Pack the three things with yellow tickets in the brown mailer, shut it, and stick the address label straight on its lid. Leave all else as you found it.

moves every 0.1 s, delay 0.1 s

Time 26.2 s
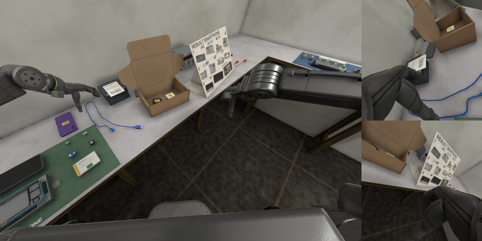C550 R550587340500600500497500600081t513490603i518589604m503590605r489590602l476588586e616535277 L400591353500600500464500407081t513511603i518411604m503411605r489410602l476412586e375541259

hold
hold
hold
L501499499
hold
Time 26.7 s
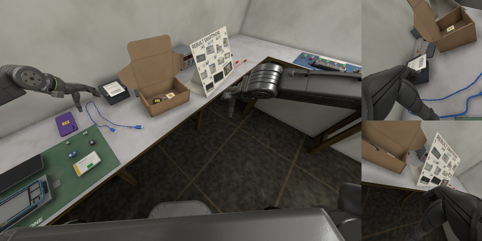C550 R550587340500600500497500600081t513490603i518589604m503590605r489590602l476588586e616535277 L400591353500600500464500407081t513511603i518411604m503411605r489410602l476412586e375541259

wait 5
L495502498500501500500
L488506496500503500500
L475512494500507500500
L463517491500512500500
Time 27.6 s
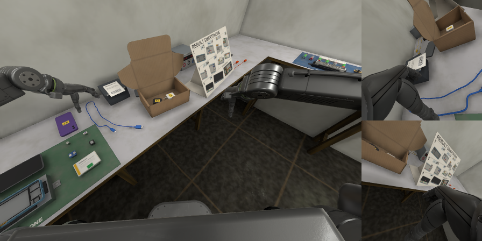C550 R550587340500600500497500600081t513490603i518589604m503590605r489590602l476588586e616535277 L397593352500600500461500408081t513511603i518411604m503411605r489410602l476412586e374542258

L453519489500516500500
L447519487501519500500
L445520485501520500500
L445521484501521501500
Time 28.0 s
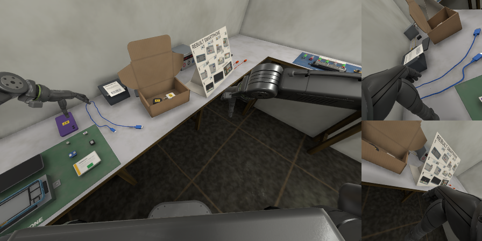C550 R550587340500600500497500600081t513490603i518589604m503590605r489590602l476588586e616535277 L380600349501600500443500418081t513511603i518411604m503411605r489410602l476412586e374546258

L449523484501520501500
L456524485500519501500
L467522488500515501500
L478517491500511501500
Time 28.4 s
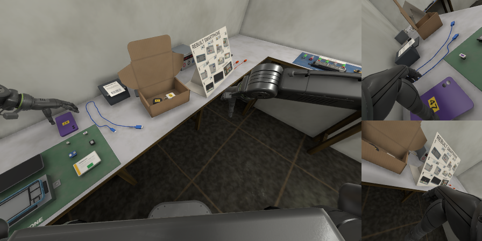C550 R550587340500600500497500600081t513490603i518589604m503590605r489590602l476588586e616535277 L364608344501600500427501432081t513511603i518411604m503411605r489410602l476412586e377551265

L488510494
hold
hold
hold
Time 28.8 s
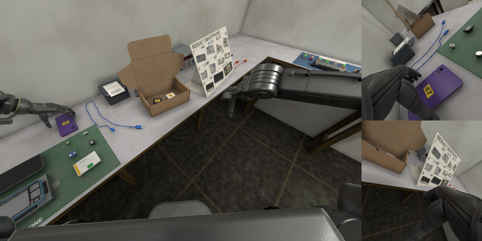C550 R550587340500600500497500600081t513490603i518589604m503590605r489590602l476588586e616535277 L361610343500600500423500436081t513511603i518411604m503411605r489410602l476412586e378553268

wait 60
L502499498
L504500498501499500500e497496498
L506501497
L506502496500499500500
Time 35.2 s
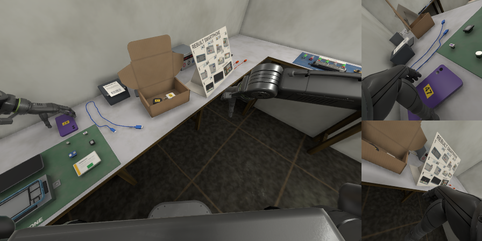C550 R550587340500600500497500600081t513490603i518589604m503590605r489590602l476588586e616535277 L362611343500600500424500435081t513511603i518411604m503411605r489410602l476412586e377551266

L504503497500499500500
L502504498
L502505499
L501506499
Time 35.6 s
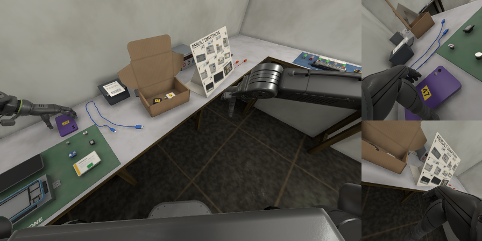C550 R550587340500600500497500600081t513490603i518589604m503590605r489590602l476588586e616535277 L363612342500600500424500435081t513511603i518411604m503411605r489410602l476412586e377551265

L501506499
L501506499
L501506499
L501499499
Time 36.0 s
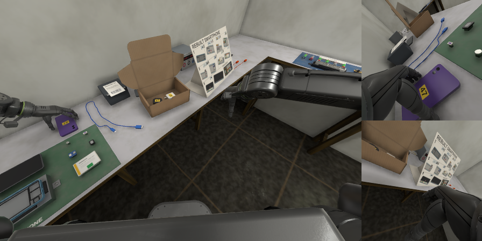C550 R550587340500600500497500600081t513490603i518589604m503590605r489590602l476588586e616535277 L363614342500600500424501435081t513511603i518411604m503411605r489410602l476412586e377552266

Lm501499501
hold
hold
hold
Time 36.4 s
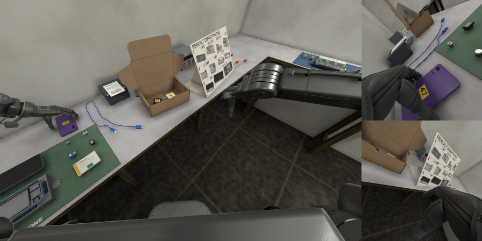C550 R550587340500600500497500600081t513490603i518589604m503590605r489590602l476588586e616535278 L363614342500600500424500435081t513511603i518411604m503410605r489410602l476412586e377552266

hold
hold
hold
Lm500501500
hold
hold
Lm500501501
hold
hold
hold
hold
hold
Lm500501500
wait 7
Lm501501499
hold
Lm500501500
hold
hold
Lt500494501i500504501m500504500r500503500l500501501
Lt500487501i500510501m500509500r500509500l501505503
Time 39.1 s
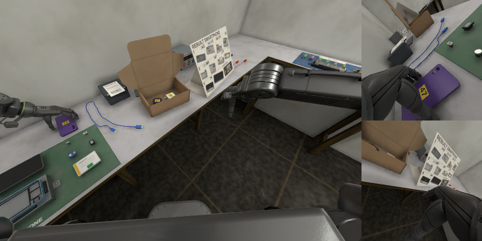C550 R550587340500600500497500600081t513490603i518589604m503590605r489590602l476588586e616535277 L363614342500600500424500435081t513511603i518411604m504411605r489410602l476412586e377552266

Lt500484501i500514501m500513500r500513500l501509504
Lt500493500i500512500m500513500r500513500l500509504
Lt500497500i500501500m500501500r500505500
Lt500486501i500503501m500499501r500501501
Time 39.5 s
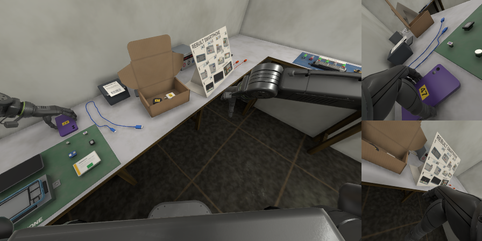C550 R550587340500600500497500600081t513490603i518589604m503590605r489590602l476588586e616535277 L363614342500600500424500435067t513501604i518422605m504422605r489422602l477421590e377552266

Lt500476499i500508501m500501500r501502501
Lt500473499i500512501m500503501
Li500514501m500505500r501503500
L501496499t500475498i500515500m500507500l501502501
L502492499
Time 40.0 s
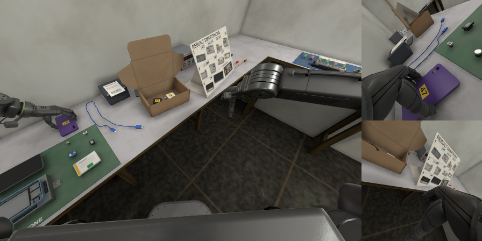C550 R550587340500600500497500600081t513490603i518589604m503590605r489590602l476588586e616535278 L363614342500600500424500435065t514498605i518420605m504420605r490420602l476423591e377552266

L506484500500498500500
L513476500500496500500
L526470500500491500500
L540467501500486500500
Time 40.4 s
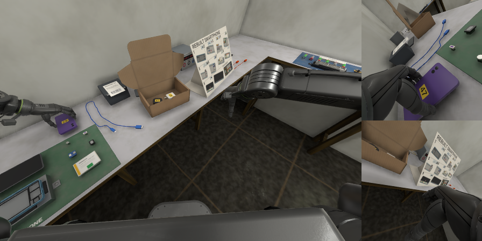C550 R550587340500600500497500600081t513490603i518589604m503590605r489590602l476588586e616535277 L365609342500600500426500432065t513497605i518420605m504420605r490420602l477424592e375549261

L552467502500482500500
L560467504500480500500
L564469504501479499500
L566471505501479499500e499491491
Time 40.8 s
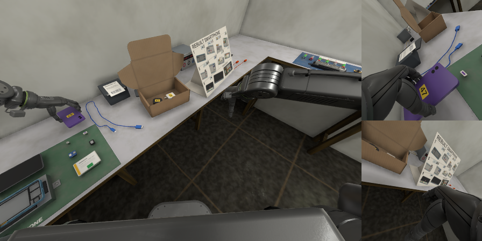C550 R550587340500600500497500600081t513490603i518589604m503590605r489590602l476588586e616535278 L382598343499600499441499419065t513497605i518420605m504420605r490420602l477425592e372547252

L567473505501479499500i499515501r499504500
L567475506500478499500
L568477507500478499500
L568480508500478499500
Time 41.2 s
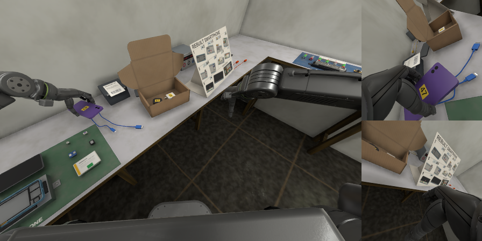C550 R550587340500600500497500600081t513490603i518589604m503590605r489590602l476588586e616535278 L404590345499600499463499407065t513497605i517420605m504419605r489422602l477425592e373543254

L568482510501478499500t500476498i500516501r501504501e515476536
L568485512501478499500
L568488515501478499500
L567491517501478499500
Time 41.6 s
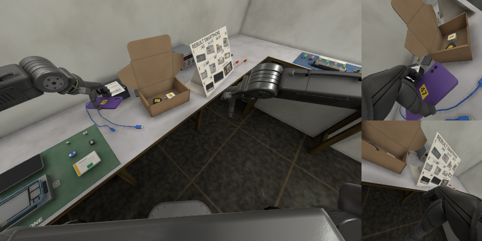C550 R550587340500600500497500600081t513490603i518589604m503590605r489590602l476588586e616535277 L426584348499600499488499401065t513497605i518420605m504419605r489424602l477425592e379535267

L566495521501478499500m500508500r500501500e545474559
L565498524500478499500
L563501529500478499500
L562504533501478499500e567487555
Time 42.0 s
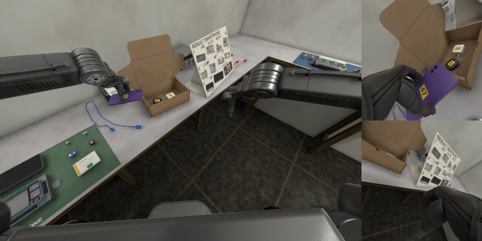C550 R550587340500600500497500600081t513490603i518589604m503590605r489590602l476588586e616535277 L448583355500600499513499401065t513497605i518420605m504419605r489424602l477425592e396527286

L558506538501479499500e575487550
L554507541501479500500e582488543
L549507544501480500500e581497536
L544507545501482500500e578509530
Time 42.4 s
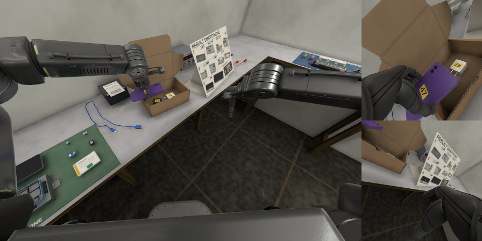C550 R550587340500600500497500600081t513490603i518589604m503590605r489590602l476588586e616535277 L468586368500600499537499407065t513497605i518420605m504419605r489424602l477425592e422523301

L534506538501486499500
L524505529501491499500
L513502517501495499500
hold
